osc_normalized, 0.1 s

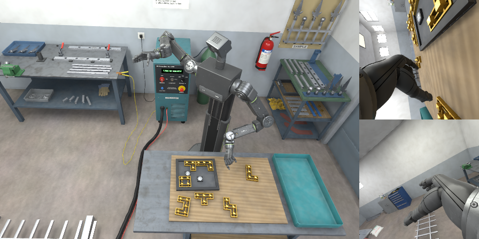R 441 -358 672, 94 24 -24, 28 -95 13, 81, tips 13 -10 103, 18 89 104, 3 90 105, -11 90 102, -24 88 86. L 340 365 90, 8 74 -66, -99 10 -1, 48, tips 12 2 104, 12 -81 105, 5 -37 62, -8 -34 55, -18 -33 50. Base. Camera 1307 575 1446, -57 -40 -71, -61 79 4

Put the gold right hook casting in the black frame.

[-0.002, -0.001, 0.000, 0.000, 0.000, 0.000, -1.00, 0.000, 0.000, 0.000, 0.000, 0.000, 0.000, 0.000, 0.000, 0.000, 0.000, 0.000, 0.000, 0.000, 0.000, 0.000, -0.052, 0.131, -0.002, -0.004, -0.001, 0.156, -0.19, 0.000, 0.000, 0.000, 0.000, 0.000, 0.000, 0.000, 0.000, 0.000, 0.000, 0.000, 0.000, 0.000, 0.000, 0.000, 0.000, 0.000, 0.000]
